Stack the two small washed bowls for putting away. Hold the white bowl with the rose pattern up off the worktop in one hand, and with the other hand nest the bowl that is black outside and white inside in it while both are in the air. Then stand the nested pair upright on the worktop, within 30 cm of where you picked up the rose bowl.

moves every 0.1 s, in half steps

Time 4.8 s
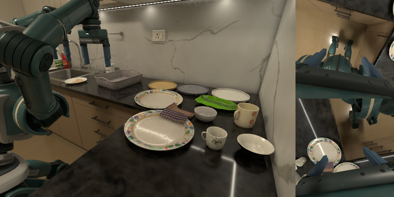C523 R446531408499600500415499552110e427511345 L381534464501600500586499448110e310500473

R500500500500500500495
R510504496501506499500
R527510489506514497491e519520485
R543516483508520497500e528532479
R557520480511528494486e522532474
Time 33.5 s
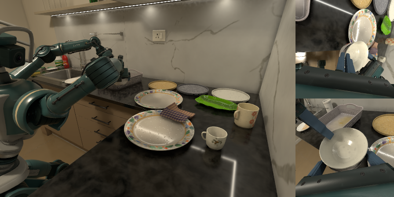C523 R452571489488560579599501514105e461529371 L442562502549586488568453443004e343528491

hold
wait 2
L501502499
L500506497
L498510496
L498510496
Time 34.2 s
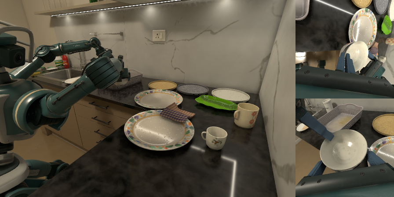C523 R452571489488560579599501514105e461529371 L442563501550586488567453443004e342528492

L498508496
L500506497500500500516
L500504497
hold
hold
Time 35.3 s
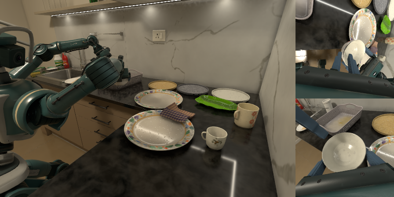C523 R453571489489560579599501513105e461530371 L438558501550586488567453443020e338525493

R556506473500516500500 L445454511
R578508461500522500500 L440458514e445472508
R591510454500526500500 L435462513e442472509
R595512452500526500500 L438466513e444478507
R599512451500528500500 L445470511
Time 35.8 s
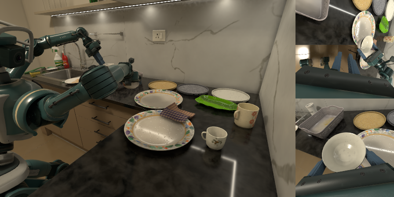C523 R473574478504560580600501494105e461535360 L421547505550586488567453443020e323518495

R596512451500528500500 L459480508
R598512449501528499500 L478488506
R598512449501528499500
R598512449500528500500 L500500500
R599512448499528499500
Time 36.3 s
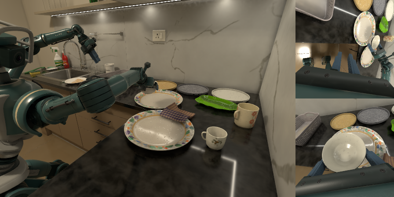C523 R499578464525559577595501469105e460541352 L416544506550586488567453443020e318517496

R598512449499528499500
R598512449500528500500
R596512448500528500500
R598512447500528500500
R596512448500528500500
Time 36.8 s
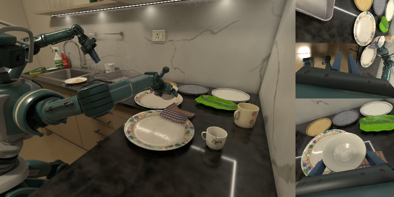C523 R523582451542560568585501447105e461543350 L416544506550586488567453443020e318517496

R595512449500528500500
R595512449501528499500
R595512449501528499500
R595512449500526500500
R591516451500526500500
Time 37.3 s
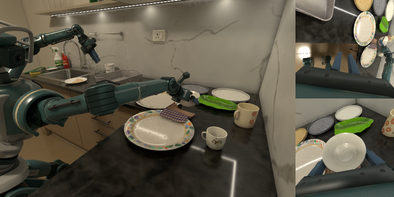C523 R552586436559560554567501426105e464545355 L416544506550586488568453443020e318517496

R581526455501524499500
R570536464501520499500
R552544475500514500500
R535546484499510499500
R518538492499506499500
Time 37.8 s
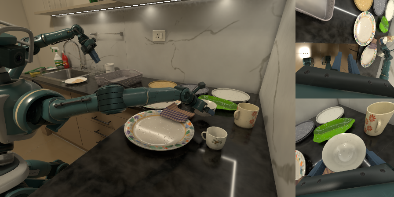C523 R568596426567560543554501416105e468549363 L416544506550586488568453443020e318517496

R507530498
R501522499
R499516499
R499508501
hold
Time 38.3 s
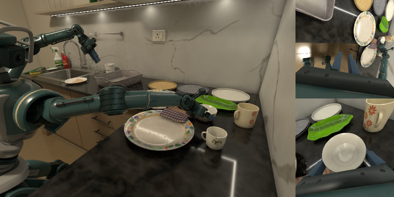C523 R569602425568560542553500415105e469551365 L416544506550586488568453443020e318517496

hold
hold
R500500500500500500510
hold
hold
hold
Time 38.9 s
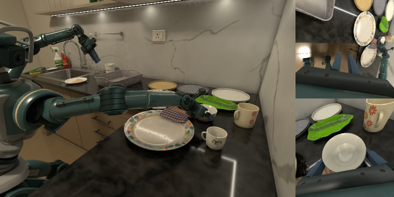C523 R569602425568560542553500415110e469551365 L416544506550586488568453443020e318517496

R497502497
R494502494
R488496492
R478486485
R470474480e482486458
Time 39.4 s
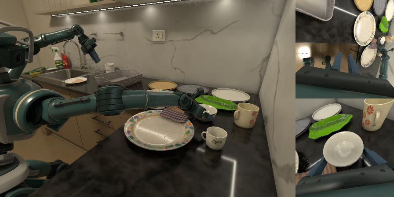C523 R565600423568560543553500415110e467549361 L416544506550586488568453443020e318517496

R467462477
R465450475
R465436475
R465424475
R464418477500502500500
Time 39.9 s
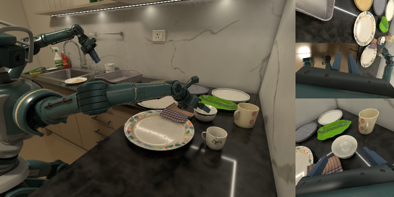C523 R556584417568560543553501415110e460542350 L416544506550586488568453443020e318517496

R468424478
R474434484
R483458489
R493482496
hold
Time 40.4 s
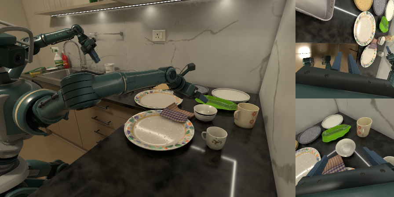C523 R551572414568560542552501415110e453535346 L416544506550586488568453443020e318517496

hold
hold
hold
hold
hold
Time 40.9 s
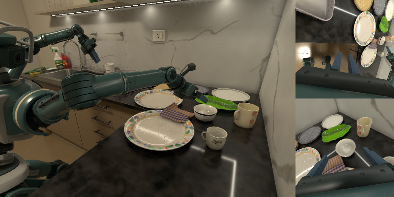C523 R551572414568560542552501415110e454535346 L416544506550586488568453443020e318517496

hold
hold
hold
hold
hold
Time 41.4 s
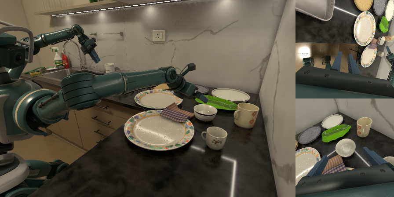C523 R551572414568560542552501415110e454535346 L416544506550586488568453443020e318517496

done
